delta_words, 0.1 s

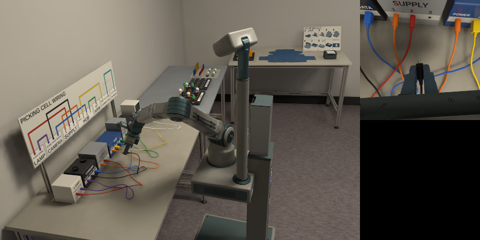R -372 891 1475, -45 89 3, 7 0 100, 11. Base. Camera 980, -3 44 90, 100 8 0

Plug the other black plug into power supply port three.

R left 49 down 29 away 16 cw 8 close 11 B500500500
